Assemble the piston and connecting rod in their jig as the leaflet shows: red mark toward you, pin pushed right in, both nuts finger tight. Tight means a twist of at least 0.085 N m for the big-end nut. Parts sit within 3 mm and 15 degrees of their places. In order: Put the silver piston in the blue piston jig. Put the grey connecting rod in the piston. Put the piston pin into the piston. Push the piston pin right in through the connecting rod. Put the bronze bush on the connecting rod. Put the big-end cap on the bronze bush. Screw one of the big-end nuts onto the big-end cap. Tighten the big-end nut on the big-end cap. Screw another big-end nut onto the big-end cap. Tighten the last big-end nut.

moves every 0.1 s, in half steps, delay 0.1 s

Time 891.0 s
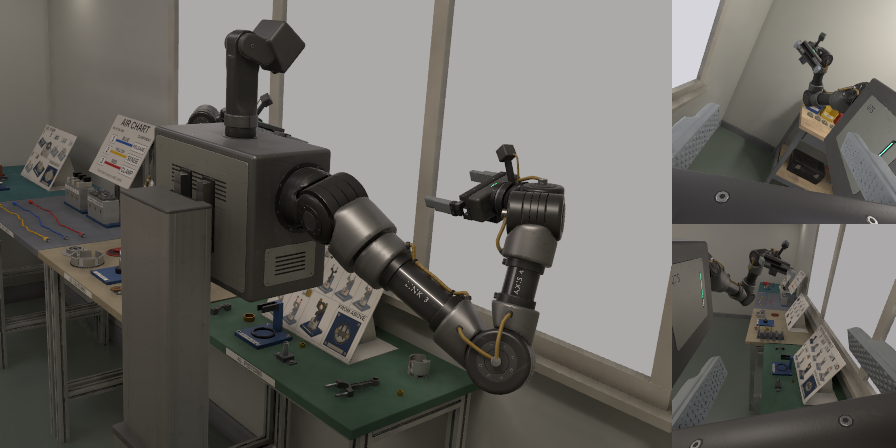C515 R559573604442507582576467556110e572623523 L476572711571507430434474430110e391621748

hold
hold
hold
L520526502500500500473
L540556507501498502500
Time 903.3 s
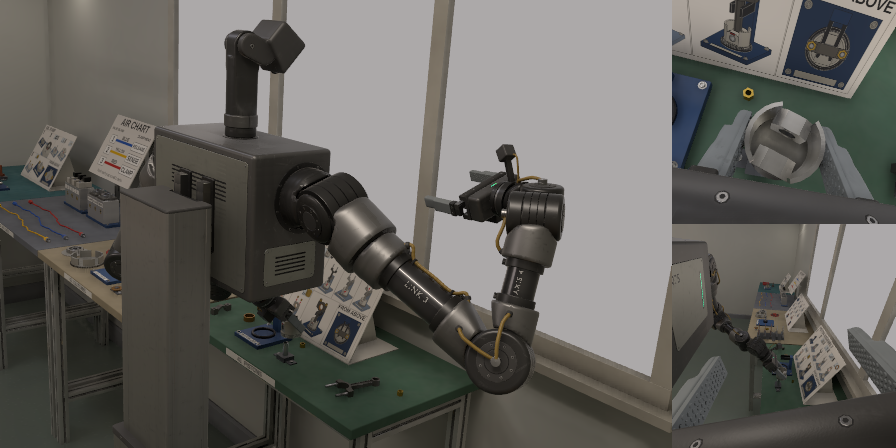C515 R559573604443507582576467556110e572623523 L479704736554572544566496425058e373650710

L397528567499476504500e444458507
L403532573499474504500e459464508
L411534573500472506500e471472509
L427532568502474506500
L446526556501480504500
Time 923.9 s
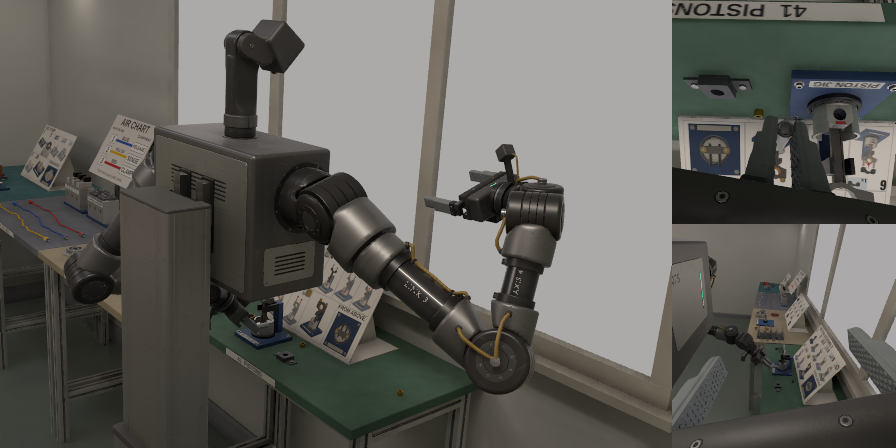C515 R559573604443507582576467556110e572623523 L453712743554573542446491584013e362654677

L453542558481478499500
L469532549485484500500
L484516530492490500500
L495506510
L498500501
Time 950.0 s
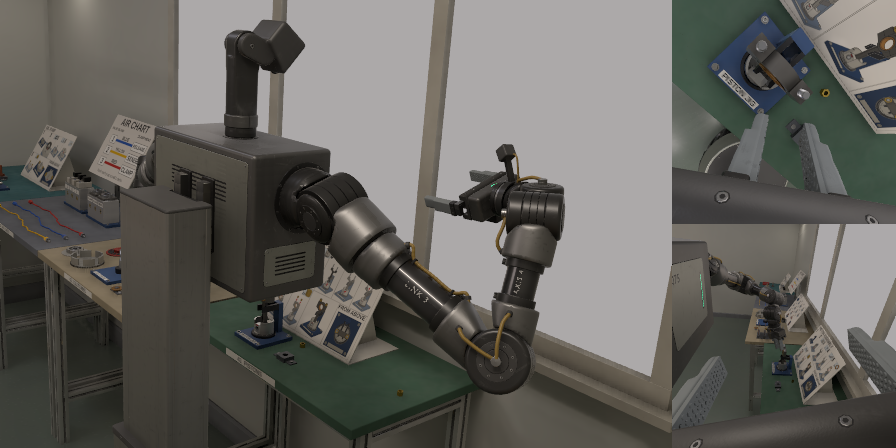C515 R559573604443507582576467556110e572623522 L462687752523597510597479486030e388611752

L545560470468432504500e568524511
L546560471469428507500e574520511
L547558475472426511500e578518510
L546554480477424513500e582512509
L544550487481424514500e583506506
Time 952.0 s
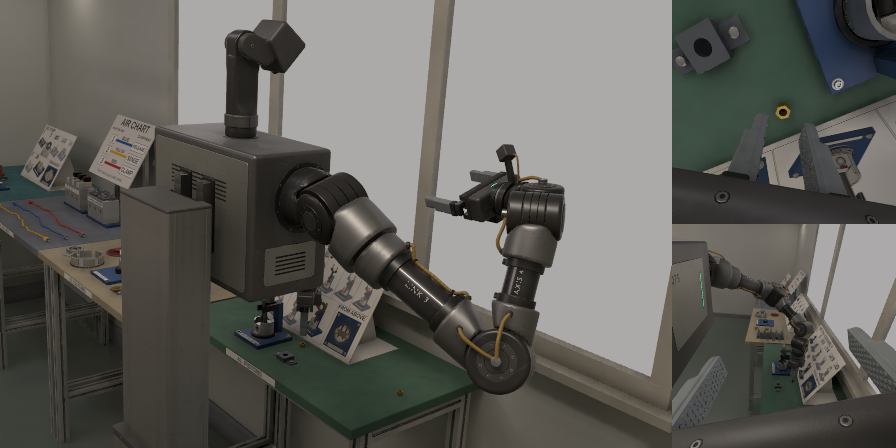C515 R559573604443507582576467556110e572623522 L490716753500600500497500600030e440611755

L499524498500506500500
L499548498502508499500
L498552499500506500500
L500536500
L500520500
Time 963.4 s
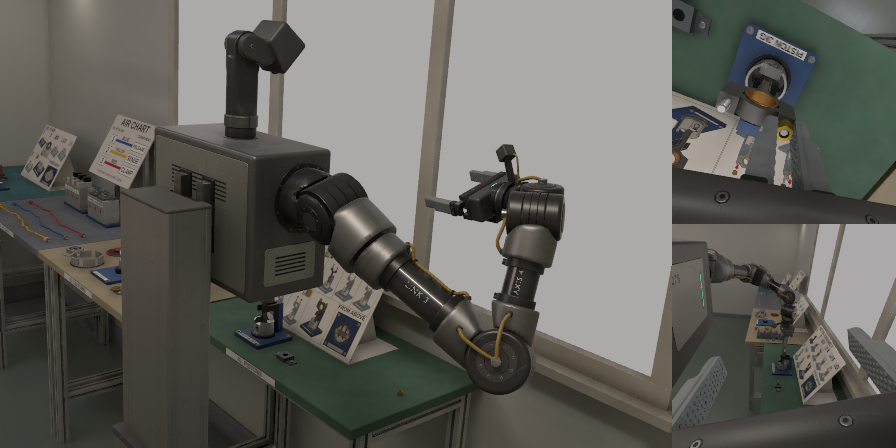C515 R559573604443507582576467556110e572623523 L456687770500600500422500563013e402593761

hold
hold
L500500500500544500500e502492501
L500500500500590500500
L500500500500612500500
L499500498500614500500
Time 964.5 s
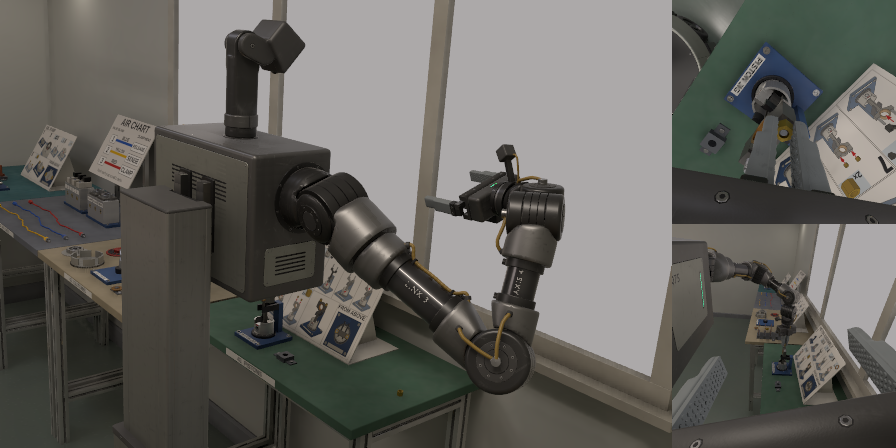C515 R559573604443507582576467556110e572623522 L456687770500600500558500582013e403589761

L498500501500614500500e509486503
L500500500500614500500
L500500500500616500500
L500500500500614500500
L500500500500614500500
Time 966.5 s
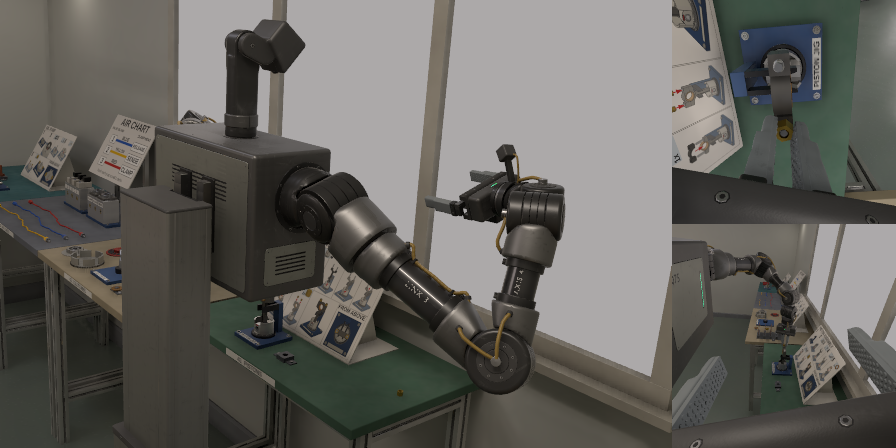C515 R559573604443507582576467556110e572623522 L456687770500600500407500464023e408580763

L500500500500492500500
L500500500500454500500
L500500500500410500500
L498500499500386500500e494510500
L500500500500380500500
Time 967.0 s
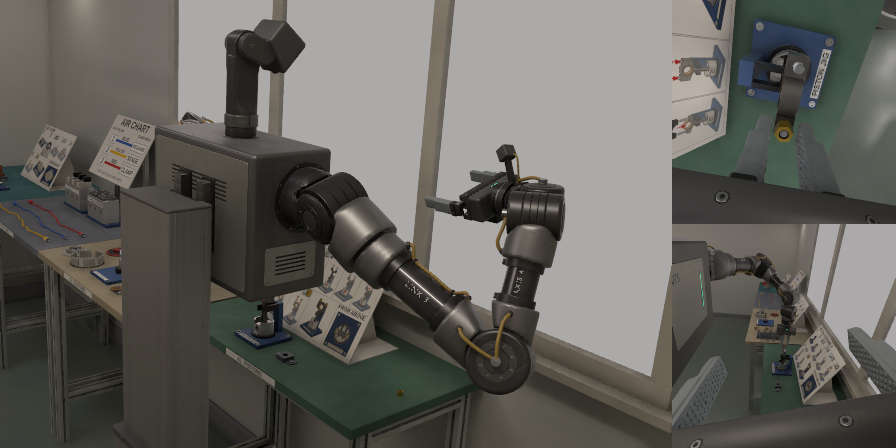C515 R559573604443507582576467556110e572623522 L456687770500600500436500423023e407581763

L500500500500382500500
L500500500500380500500
L500500500501380502500e493508498
L500500500501380502500
L500498500500380500500
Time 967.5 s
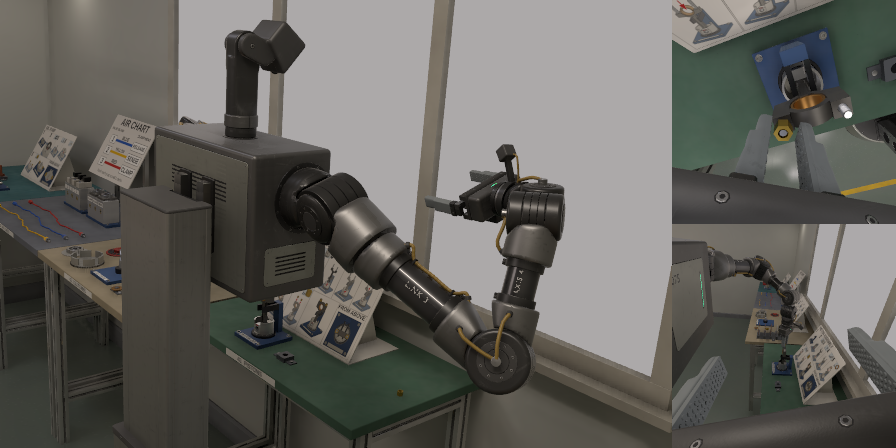C515 R559573604443507582576467556110e572623522 L456687770500600500534500406023e406584762

L498500499500380500500
L498500501500382500500e496504499
L500500500500380500500
L502498499500380500500
L501500498500380500500
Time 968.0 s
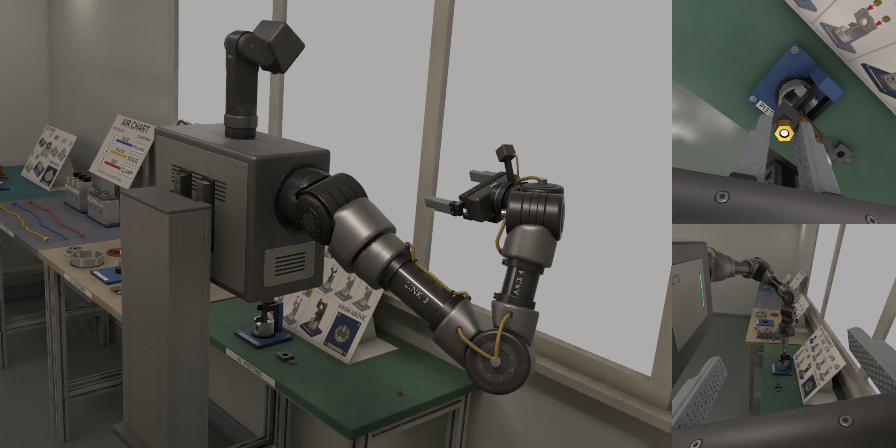C515 R559573604443507582576467556110e572623523 L456687770500600500598500483023e404586762

L500500500501380502500
L498500501500382500500
L498500501500382500500e498506499
L500500500500382500500
L502500499500382500500
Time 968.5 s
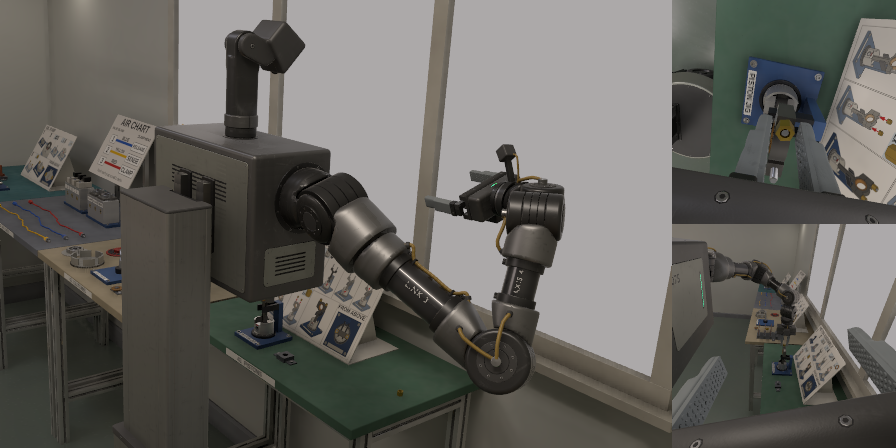C515 R559573604443507582576467556110e572623522 L456687770500600500572500570023e403589762

L500502500500382500500
L498500501500380500500e498508499
L500500500500380500500
L500500500500382500500
L500500500500384500500
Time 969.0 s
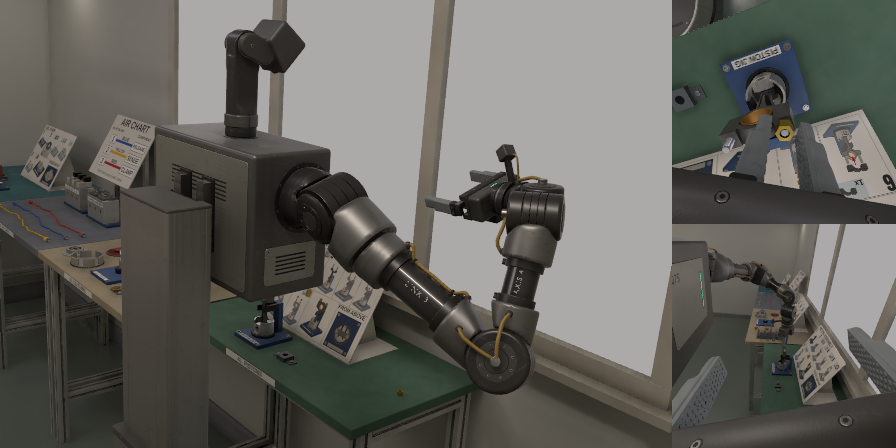C515 R559573604443507582576467556110e572623522 L456687770500600500466500594023e402592761

L500500500500404500500
L500500500500428500500e500500500
L500500500500462500500
L500498500500486500500
hold
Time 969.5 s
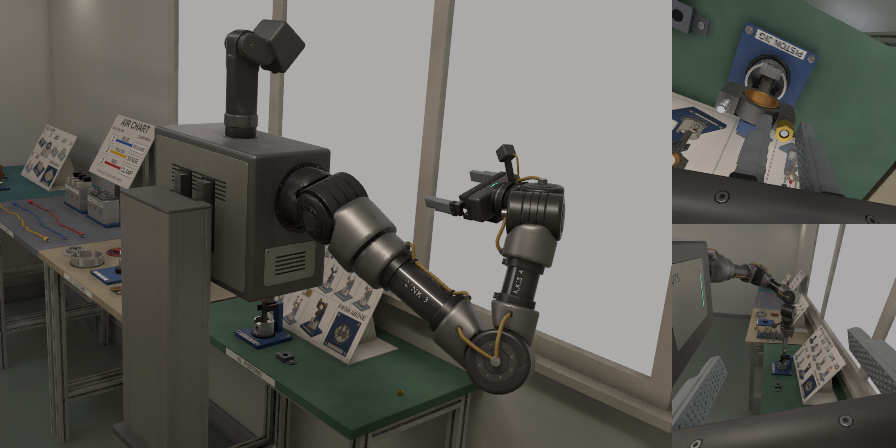C515 R559573604443507582576467556110e572623522 L456687770500600500423500563023e402592761

L500500500500500500477
L500500500
hold
hold
hold
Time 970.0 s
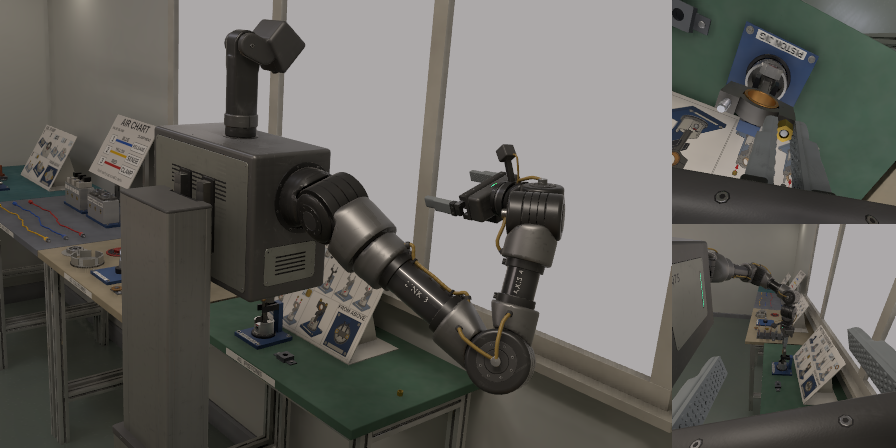C515 R559573604443507582576467556110e572623522 L456687770500600500422500563013e402592761

hold
L500500500500544500500
L500500500500590500500
L500500500500614500500
L499500498500614500500e505488503
L499500498500614500500
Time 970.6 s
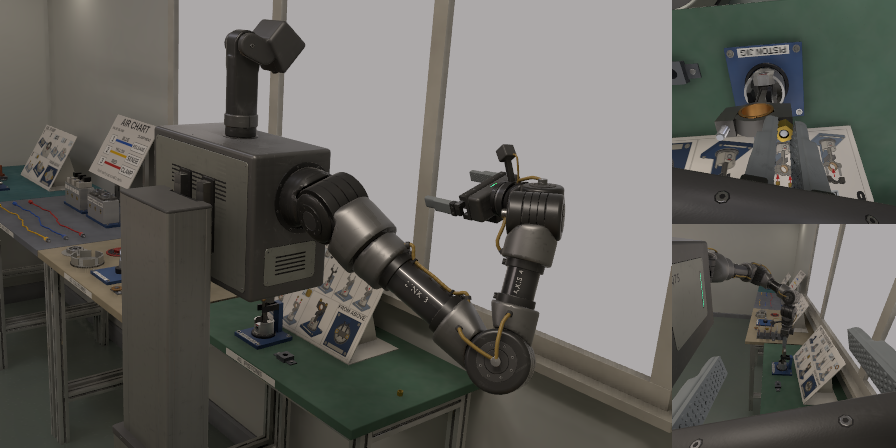C515 R559573604443507582576467556110e572623522 L456687770500600500481500598013e403591761

L500500500498614501500
L500500500498614501500
L500500500500614500500
L499500498500614500500e505488503
L498500499500614500500
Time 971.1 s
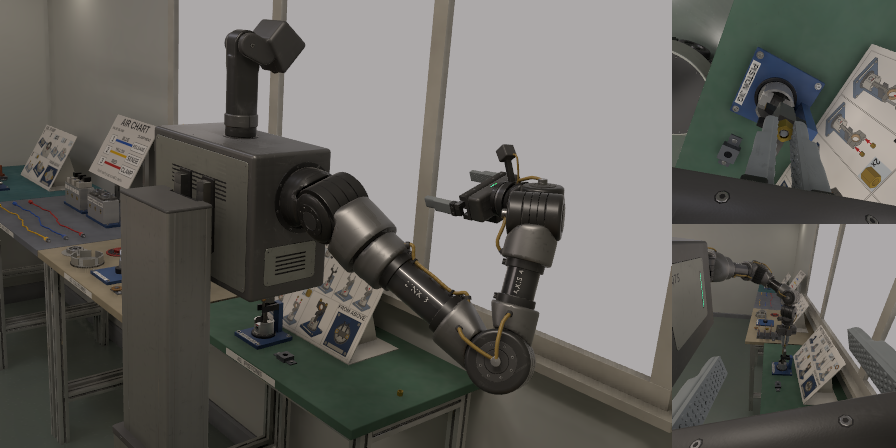C515 R559573604443507582576467556110e572623523 L456687770500600500572500569013e404589762

L500500500500616500500
L500500500500614500500
L500500500500614500500e507488502
L498500501500614500500
L500500500500616500500
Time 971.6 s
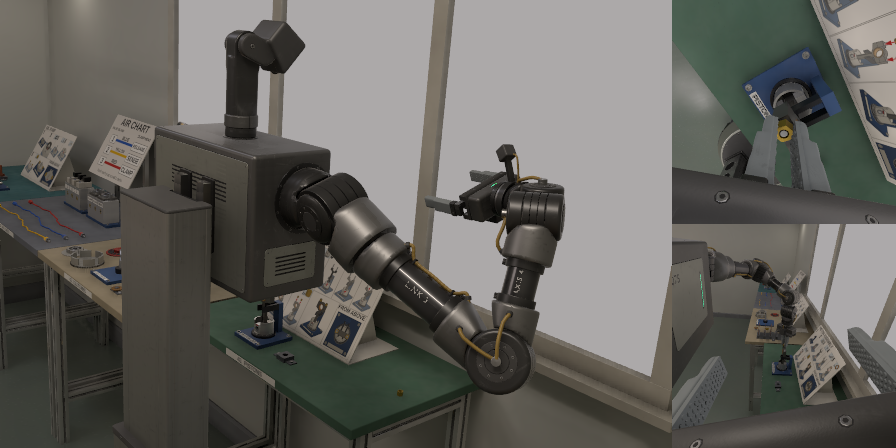C515 R559573604443507582576467556110e572623522 L456687770500600500597500475013e405586762

L500500500500616500500
L500500500500614500500
L500500500500612500500e507486502
L500500500500614500500
L500500500500616500500
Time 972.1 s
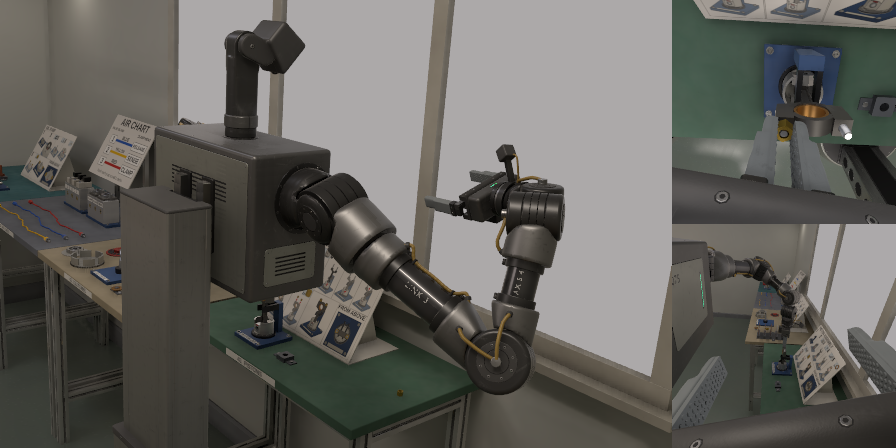C515 R559573604443507582576467556110e573623523 L456687770500600500531500405013e406584762

L500500500500614500500
L500500500500614500500e509488501
L498500501499614498500
L498500501499614498500
L500500500500614500500e509488501
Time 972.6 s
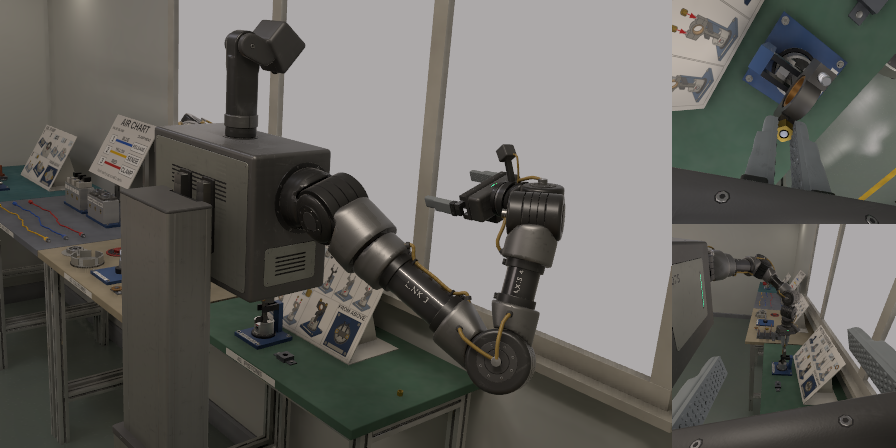C515 R559573604443507582576467556110e572623523 L456687770500600500436500423013e407581763

L500500500500608500510
L500500500500572500500
hold
hold
L500498500500492500500
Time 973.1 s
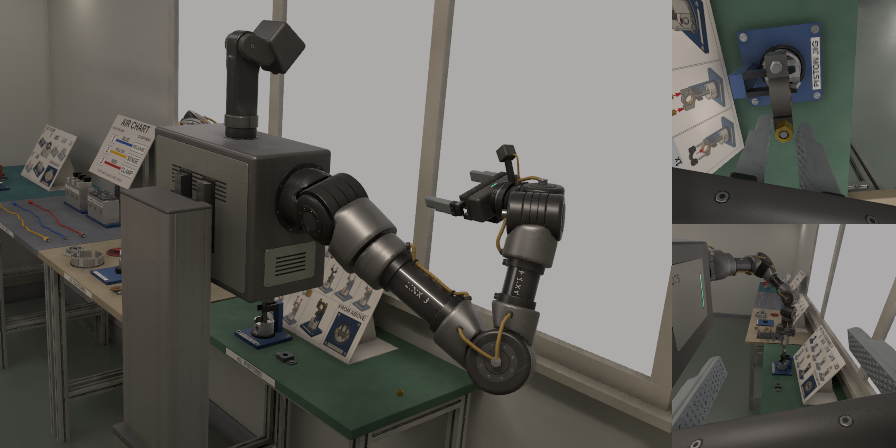C515 R559573604443507582576467556110e572623523 L456687770500600500406500465023e408580763

L500500500500454500500
L500500500500410500500e498508501
L500500500501386502500
L500500500500380500500
L500500500500380500500
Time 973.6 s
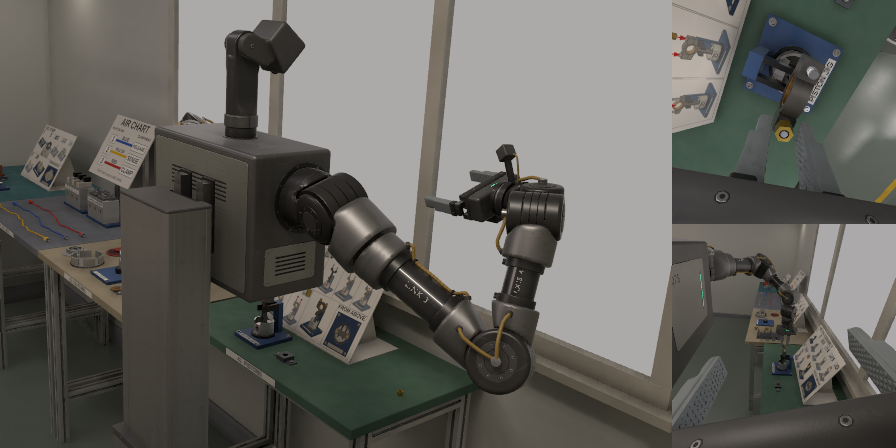C515 R559573604443507582576467556110e572623522 L457687770500600500454500411023e407582763

L498500499500382500500e491508499
L500500500500380500500
L500500500500382500500
L500500500501382502500
L500500500501382502500
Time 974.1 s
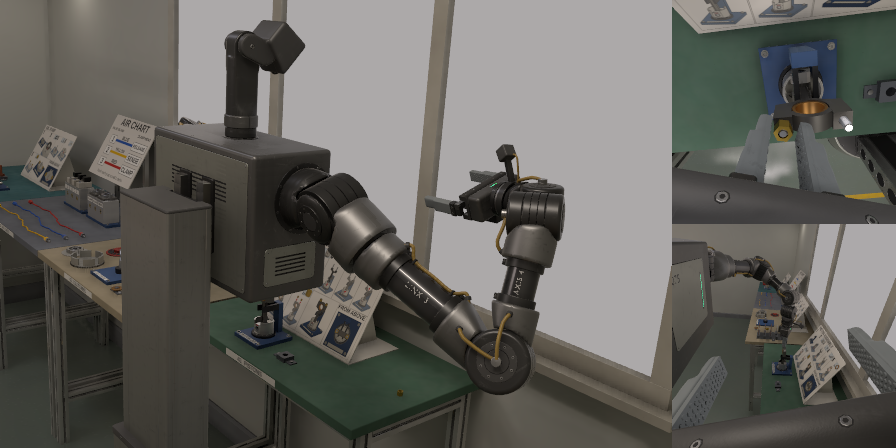C515 R559573604443507582576467556110e572623523 L456687770500600500553500415023e405585762

L500500500500382500500e500506500
L500500500500380500500
L500498500500380500500
L499500498500382500500
L500500500500382500500
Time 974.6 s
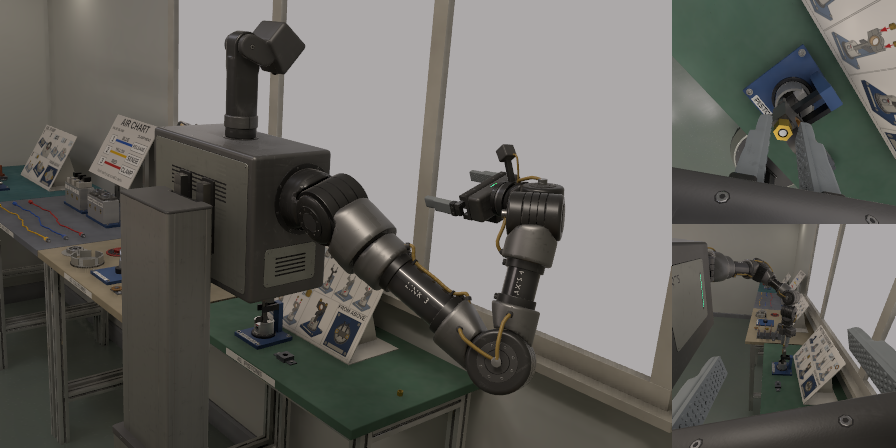C515 R559573604443507582576467556110e573623523 L456687770500600500600500494023e405587762

L500500500500382500500
L498500501501382502500e498504499
L500500500501382502500
L500500500500380500500
L499500498500380500500
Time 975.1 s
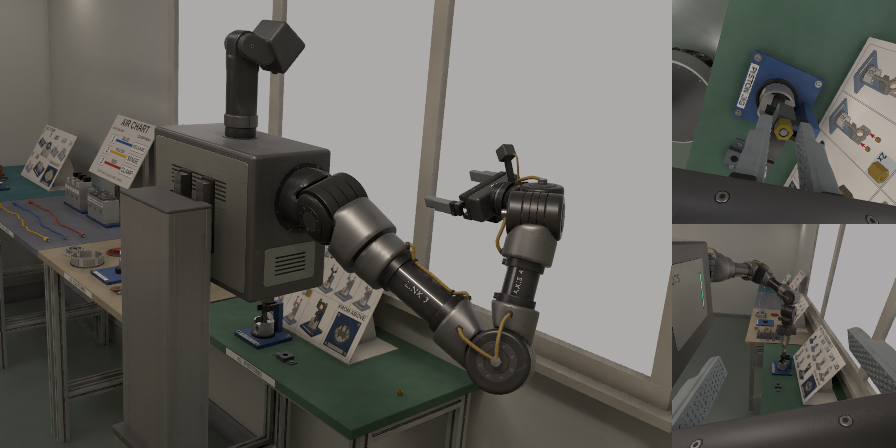C515 R559573604443507582576467556110e572623523 L456687770500600500547500588023e403590761

L498500501500380500500
L500500500500382500500e498504499
L500500500500382500500
L500500500500384500500
L500500500500402500500
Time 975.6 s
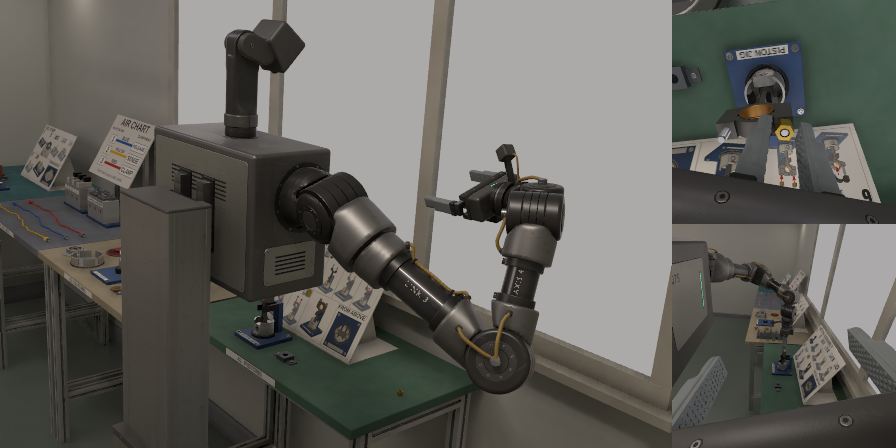C515 R559573604443507582576467556110e572623522 L456687770500600500448500585023e402592761

L500500500500428500500
L500500500500462500500
L500500500500486500500
hold
L500500500500500500477
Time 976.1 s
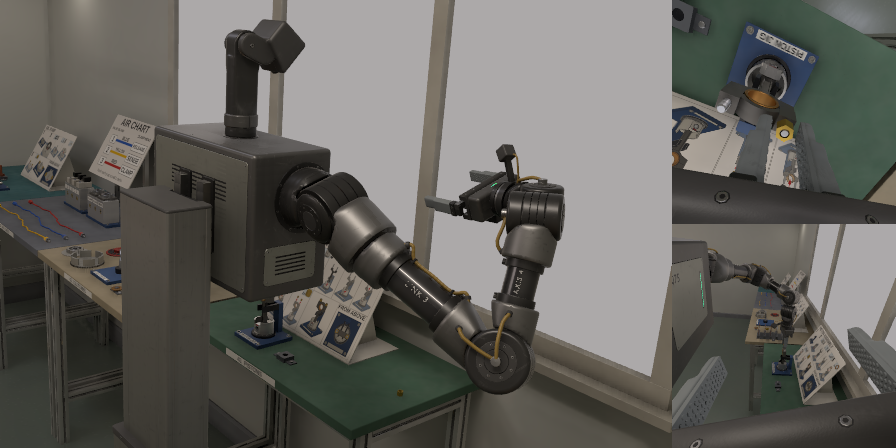C515 R559573604443507582576467556110e572623522 L456687770500600500422500563023e402593761

hold
hold
hold
hold
hold
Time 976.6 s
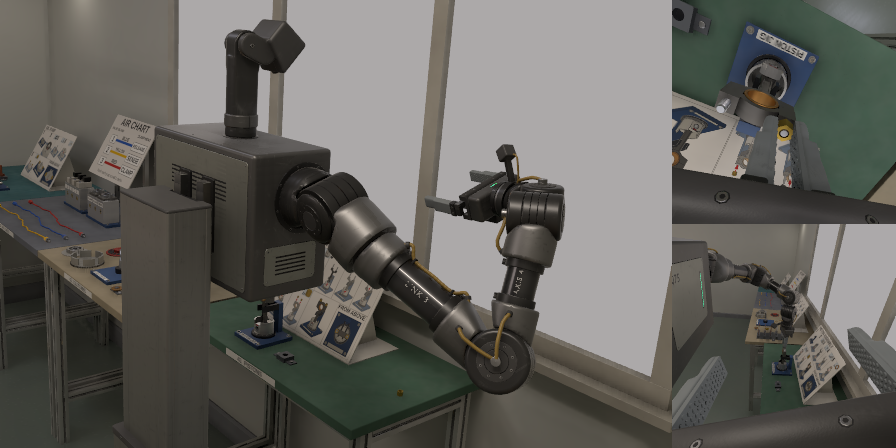C515 R559573604443507582576467556110e572623522 L456687770500600500422500563013e402593761

L500500500500544500500
L500500500500590500500e505488503
L499500498500612500500
L499500498500614500500
L500500500500614500500
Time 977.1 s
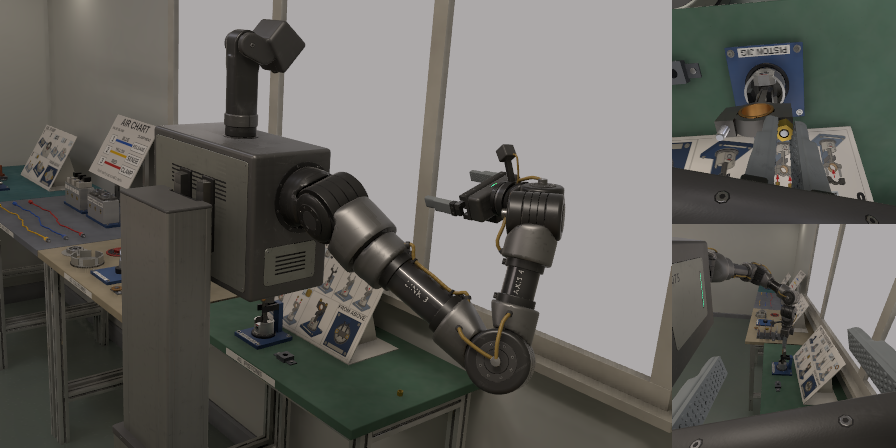C515 R559573604443507582576467556110e572623522 L456687770500600500481500598013e403591761

L500500500500616500500
L500500500500616500500e509490503
L500500500500616500500
L500500500500614500500
L498500501500614500500
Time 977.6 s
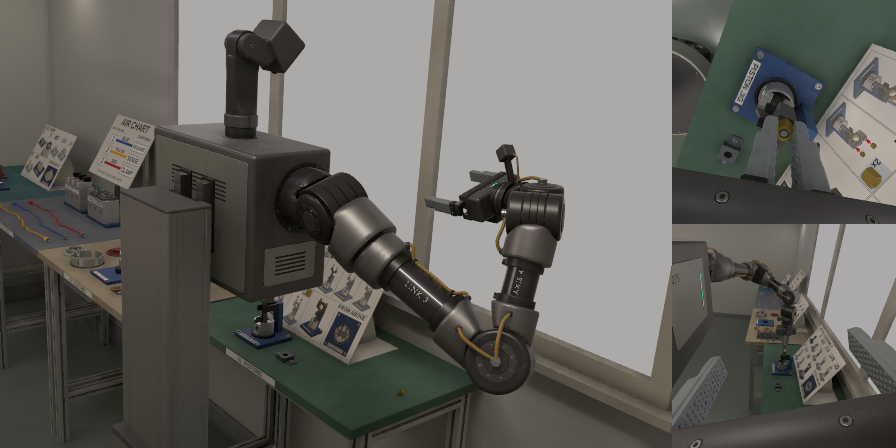C515 R559573604443507582576467556110e572623523 L456687770500600500573500569013e403589761

L498500501500614500500e509486503
L500500500500614500500
L500500500502614499500
L500500500502614499500
L500500500500616500500
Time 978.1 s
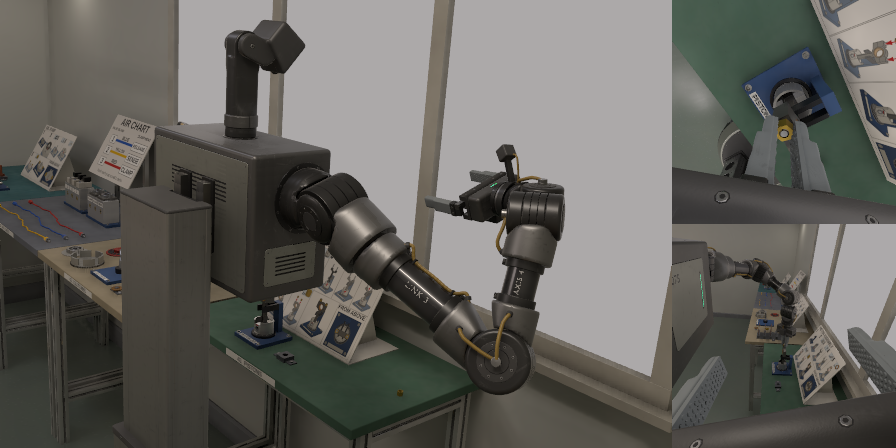C515 R559573604443507582576467556110e572623523 L456687770500600500597500475013e404587762

L500500500500614500500
L500500500500614500500e511486503
L500500500500614500500
L500500500500616500500
L500500500500614500500
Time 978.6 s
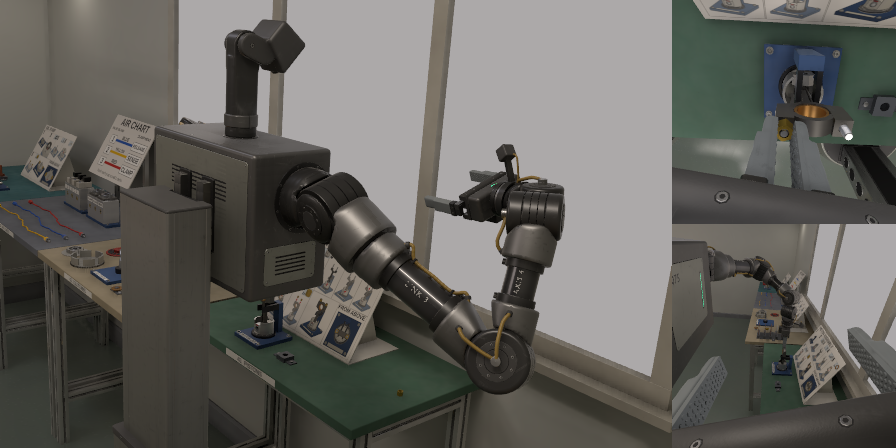C515 R559573604443507582576467556110e572623523 L456687770500600500531500405013e406584762

L500500500500614500500
L498500501499614498500e507486502
L498500501499616498500
L500500500500614500500
L502500499500614500500
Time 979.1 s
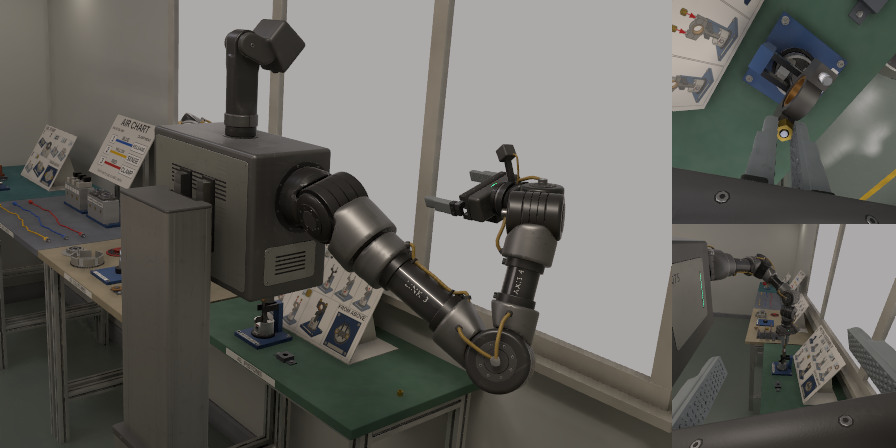C515 R559573604443507582576467556110e572623522 L456687770500600500444500417013e407581763

L500500500500606500510
L500500500500570500500
L499500498500530500500
hold
L498500501500492500500
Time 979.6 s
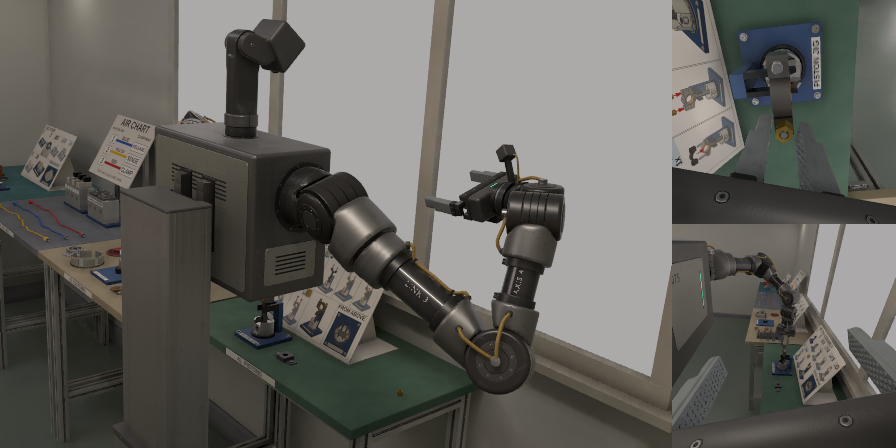C515 R559573604443507582576467556110e572623522 L456687770500600500406500465023e409580763

L500500500500452500500
L500500500500410500500e496502499
L500500500500386500500
L500500500500382500500
L500500500500382500500
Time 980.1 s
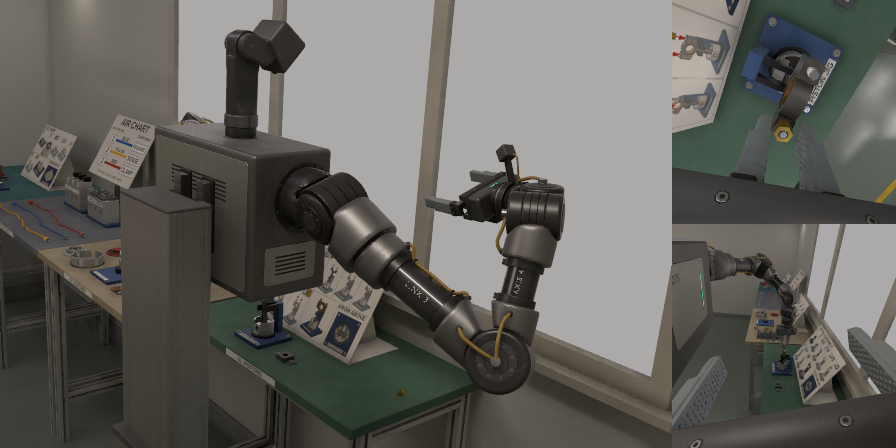C515 R559573604443507582576467556110e572623522 L456687770500600500454500411023e407582763

L500500500500382500500
L500500500500380500500
L500500500500380500500e496506499
L498500501500382500500
L500498500500380500500
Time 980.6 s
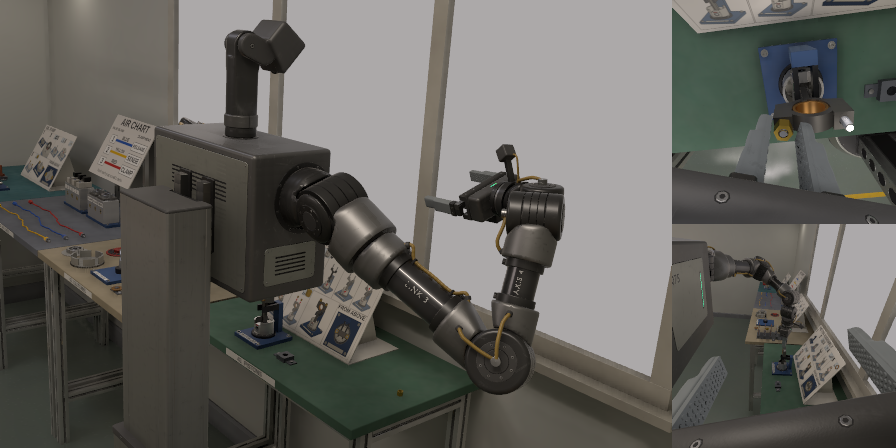C515 R559573604443507582576467556110e572623523 L456687770500600500553500415023e406584762

L500500500501380502500
L500500500501380502500
L500500500500382500500
L500500500500382500500e493506498
L500500500500382500500
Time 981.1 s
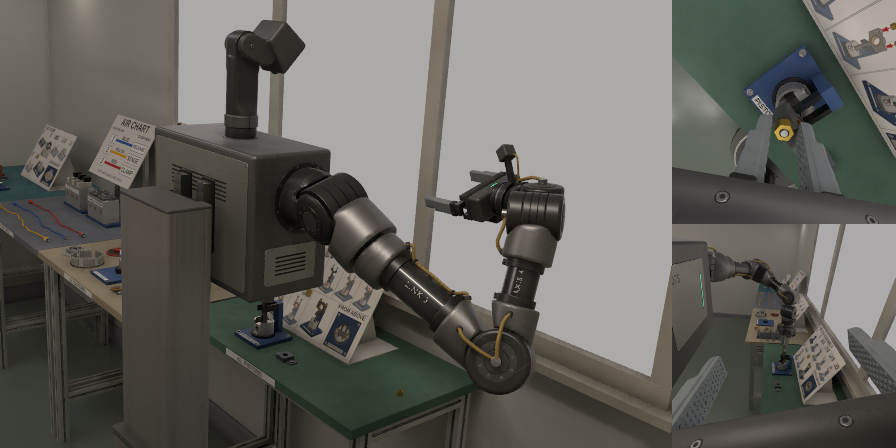C515 R559573604443507582576467556110e572623522 L456687770500600500600500504023e404588762

L500500500500380500500
L500500500500380500500
L500500500500380500500e500504500
L500500500500380500500
L500500500500382500500
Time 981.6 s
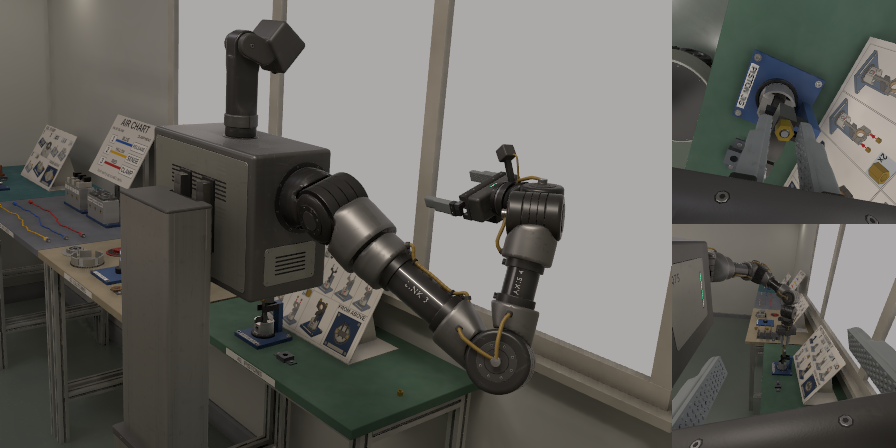C515 R559573604443507582576467556110e572623523 L456687770500600500547500588023e403589761

L498500499500380500500
L498500501500380500500
L500500500498382501500
L500500500498386501500e502504499
L502500499500404500500
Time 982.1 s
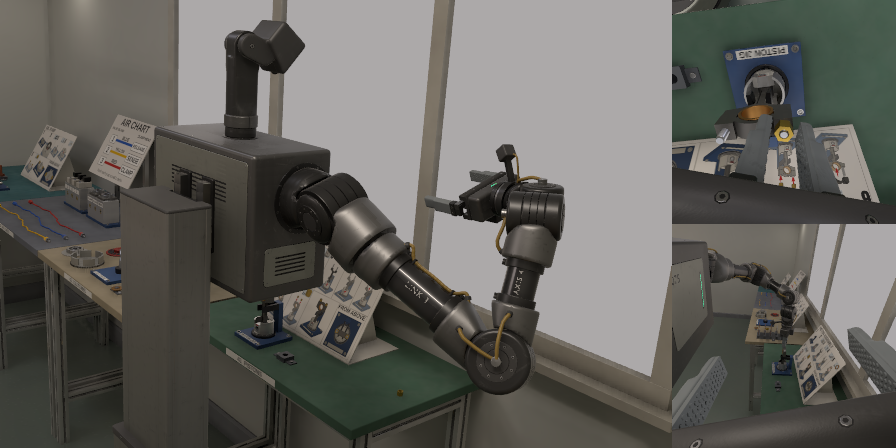C515 R559573604443507582576467556110e572623523 L456687770500600500447500585023e402592761

L502500499500430500500
L499500498500462500500
L500498500500484500500
hold
L500500500500500500477
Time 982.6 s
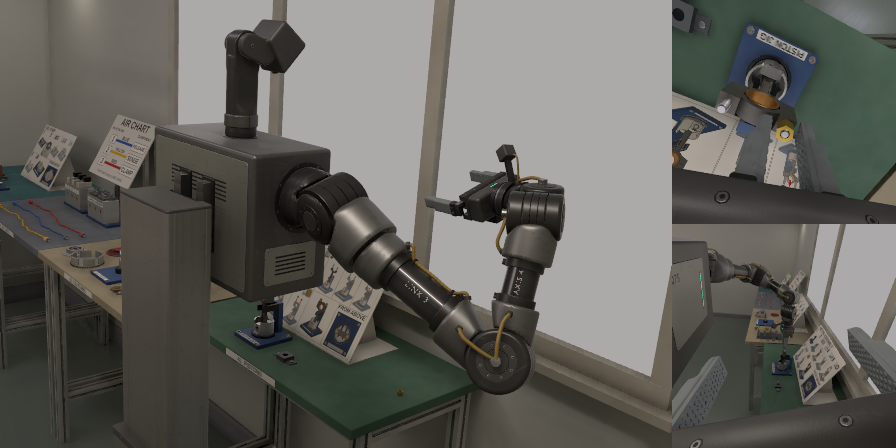C515 R559573604443507582576467556110e572623523 L456687770500600500422500563023e402593761

hold
hold
hold
hold
hold
L500500500500546500504
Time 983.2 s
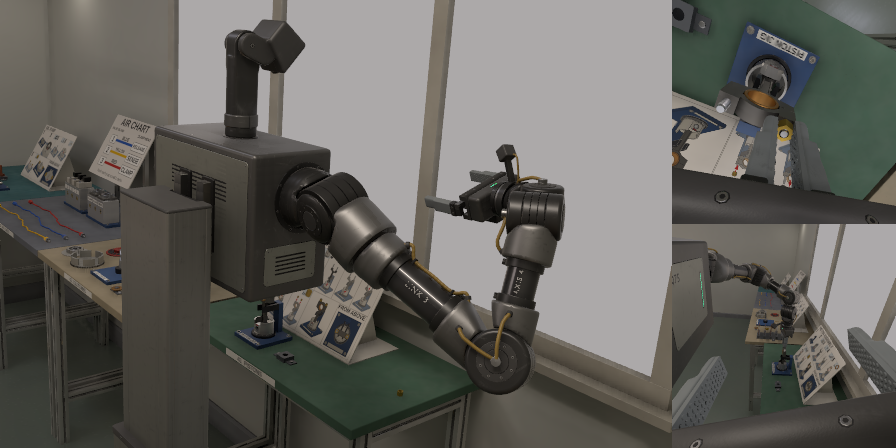C515 R559573604443507582576467556110e572623523 L456687770500600500422500563013e402593761

L500500500500592500500
L500500500500616500500
L500500500500616500500e505488503
L500500500500618500500
L500500500500620500500
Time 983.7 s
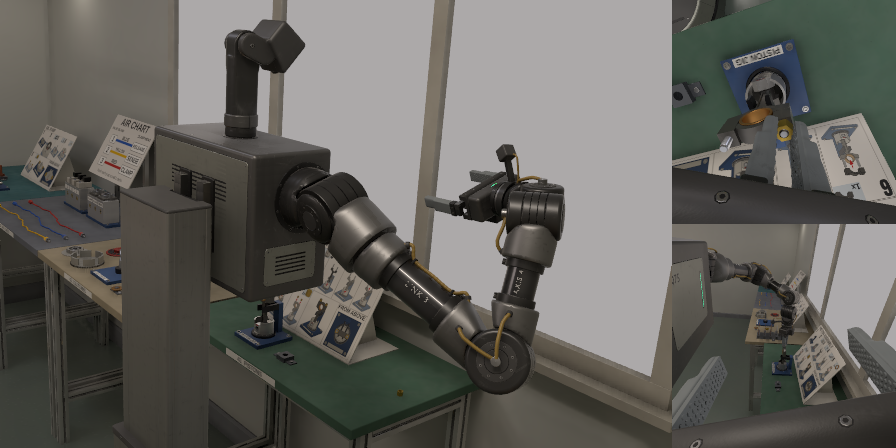C515 R559573604443507582576467556110e572623522 L456687770500600500503500600013e403591761

L500500500500620500500
L498500501500616500500e505488503
L498500501500616500500
L500500500500618500500
L500500500500618500500
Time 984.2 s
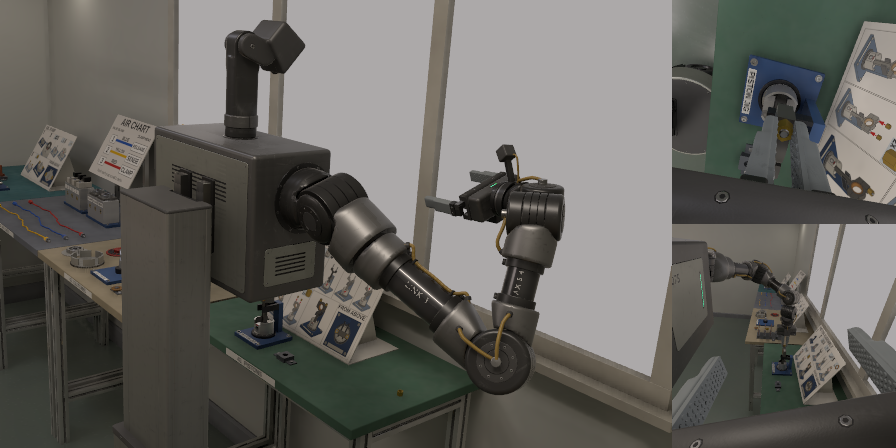C515 R559573604443507582576467556110e572623523 L456687770500600499587500549013e404589762

L500500500502620499500
L499500498502618499500e505484503
L500500500500618500500
L500500500500616500500
L500500500500616500500
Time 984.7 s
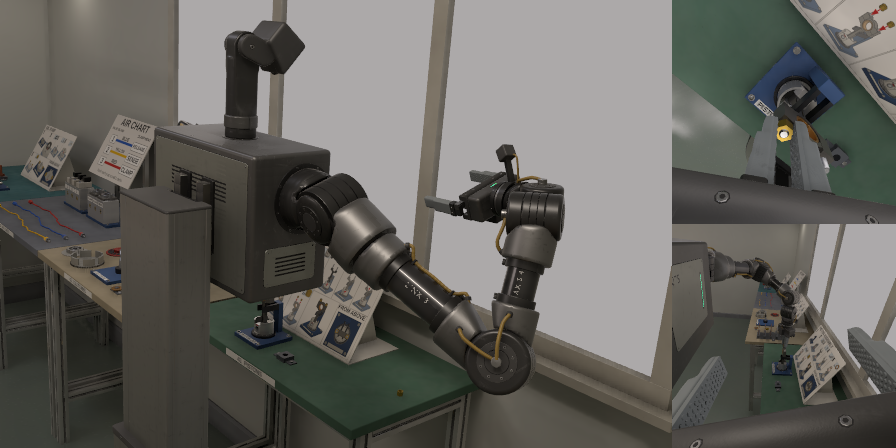C515 R559573604443507582576467556110e572623523 L456687770500600500586500450013e405586762

L500500500500618500500
L500500500500620500500
L498500501500620500500e507484502
L500500500500616500500
L500500500500616500500
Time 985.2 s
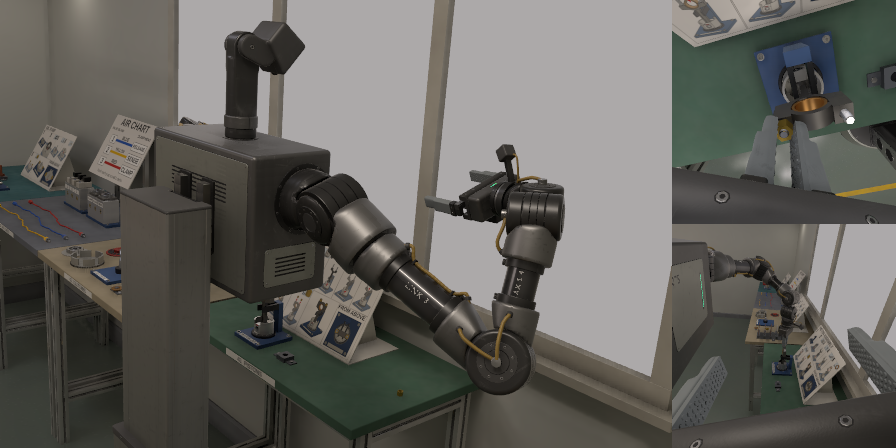C515 R559573604443507582576467556110e573623523 L456688770500600500501500400013e407583763

L500500500500618500500
L498500501500618500500
L498500499500610500500e509486501
L498500499498574501500
L498500499499532502504
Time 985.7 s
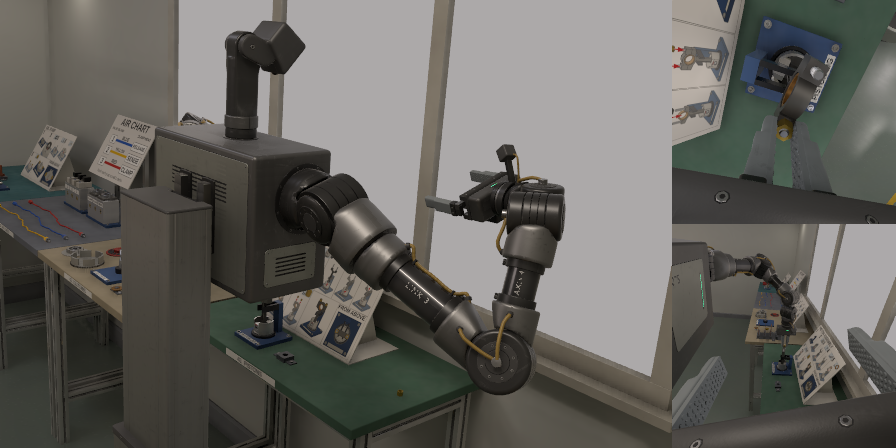C515 R559573604443507582576467556110e572623523 L457687770501600500422501438015e408580763

hold
hold
hold
hold
L498500499500468500500
L498500499500438500500
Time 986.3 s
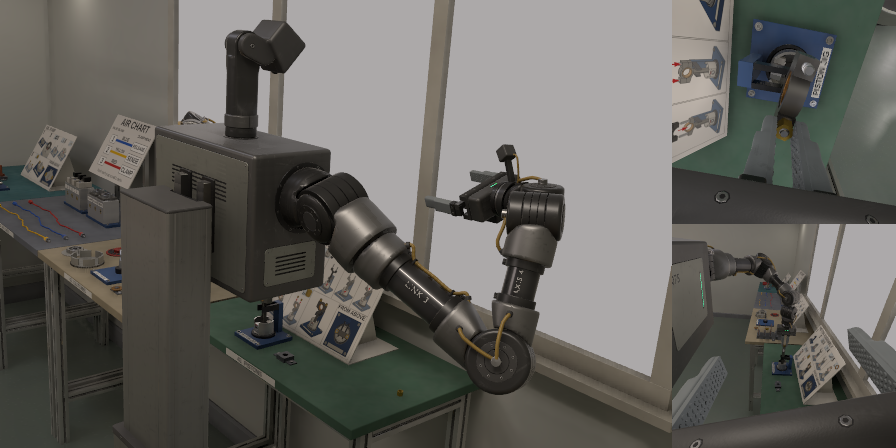C515 R559573604443507582576467556110e572623523 L456688770500600500424500435015e408581763

L499500498500440500500
L500500500500458500500
L500500500500470500500
L500500500500472500500
L500500500500482500504
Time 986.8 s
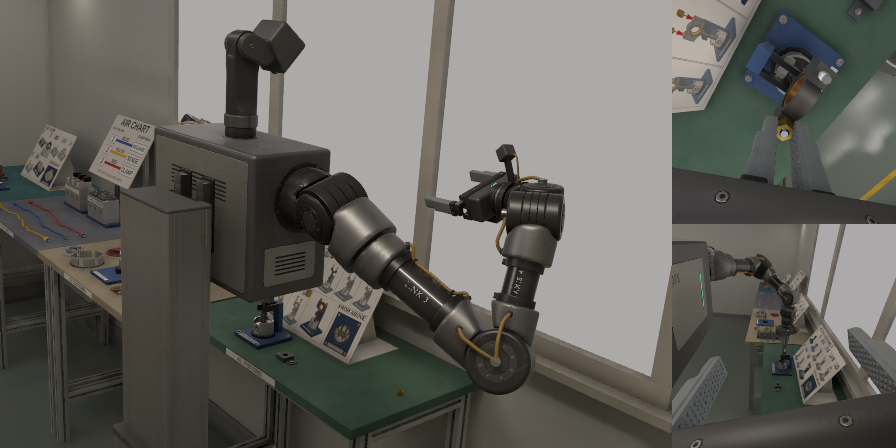C515 R559573604443507582576467556110e572623523 L456688770500600500455500411014e407582763

hold
hold
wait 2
L502500499502500499510
hold
hold
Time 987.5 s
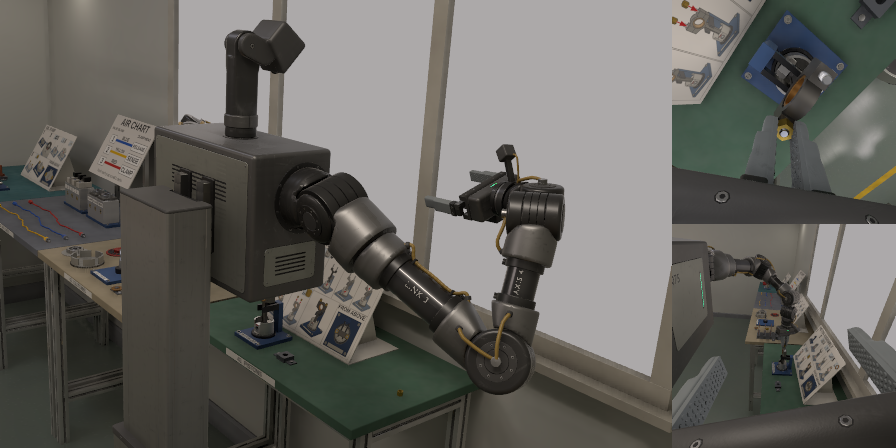C515 R559573604443507582576467556110e572623523 L456687770500600500457500410024e407582763

hold
L498486501
L498460501
L518454484497498497500
L549472456494494494500e520488502
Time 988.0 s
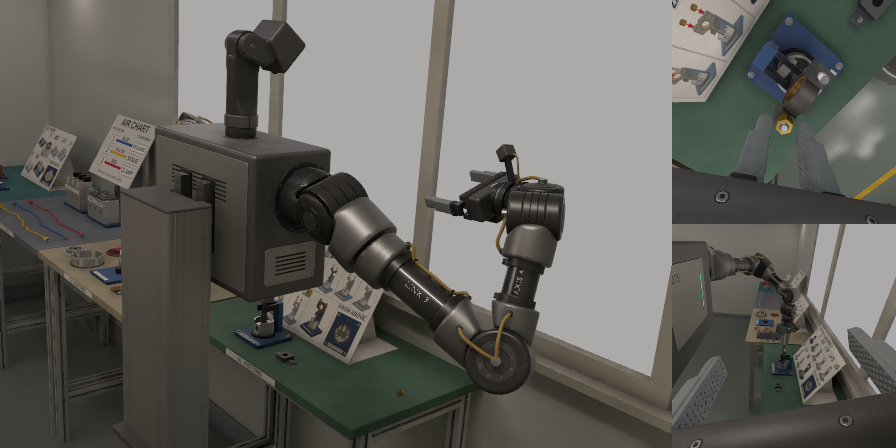C515 R559573604443507582576467556110e572623523 L456683770500600500458500409024e406581763

L578496434493490490506e547498504
L592510424493490490500
L595518421495492489500
L589524423495492491500
L589524423497492489500
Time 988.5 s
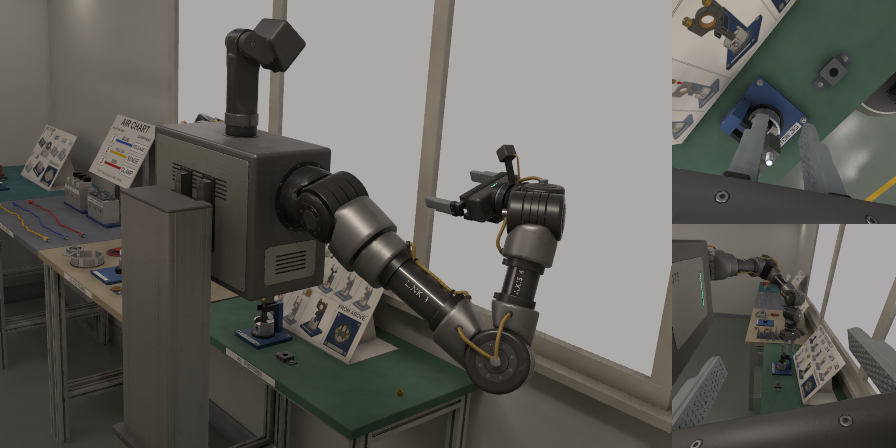C515 R559573604443507582576467556110e572623522 L479684751509599495465499406030e421583763

L589526423497492489500
L589530423496492487500
L589532423496492487500e574538484
L587532423496490487500e575538479
L587534423498490486500e572542476
